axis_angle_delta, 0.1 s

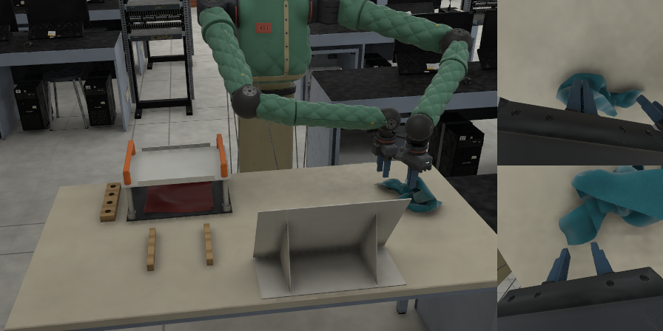R 630 343 73, 0 0 -100, 99 14 0, 38. L 820 375 122, 0 0 -100, -94 -34 0, 2. Base. Camera 2353 -319 1029, -88 8 -46, 11 99 -2

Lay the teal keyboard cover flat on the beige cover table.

right position: -0.3 0.1 -2.7
left position: 0.0 0.0 0.0; gripper: 0.0
base: 0.0 0.0 0.0
